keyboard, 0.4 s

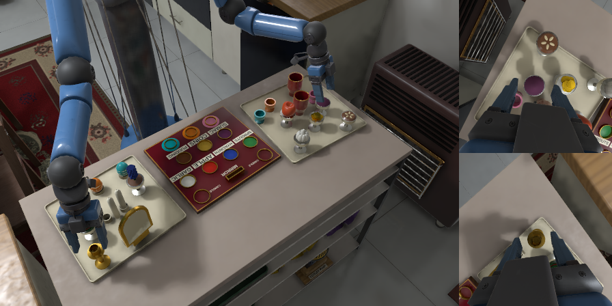R -379 909 459, 5 94 -34, -99 0 -15, 61. L 319 921 1043, 28 94 -21, -59 0 -80, 70. Base. Camera 1029, -2 77 64, 100 2 0

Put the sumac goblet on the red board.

L> f20 s1 e1
